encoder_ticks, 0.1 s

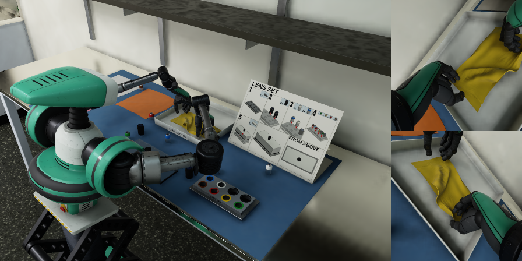R joints 94 36 -79 88 -105 72 -148, 591 -81 22, -19 1 -98, 91 37 -18, 18, tips 15 30 125, 21 63 125, 4 63 125, -12 64 121, -28 66 109. L joints 89 26 -64 66 70 -76 14, 661 98 41, -17 -2 -99, -91 40 15, 32, tips 15 -24 124, 21 -71 125, 4 -71 125, -13 -68 122, -28 -70 109. Torso joints 209. Base. Camera -395 -943 906, 62 56 -55, 67 -75 0
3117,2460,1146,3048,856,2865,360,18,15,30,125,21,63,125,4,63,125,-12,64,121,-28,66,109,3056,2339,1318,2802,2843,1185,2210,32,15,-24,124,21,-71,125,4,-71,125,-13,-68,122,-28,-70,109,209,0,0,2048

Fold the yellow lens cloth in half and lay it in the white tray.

3121,2459,1138,3046,861,2862,360,18,15,30,124,21,63,125,4,64,126,-12,64,122,-28,66,109,3063,2362,1299,2854,2872,1172,2219,27,15,-26,124,21,-69,125,4,-69,125,-13,-65,122,-28,-67,109,209,0,0,2048
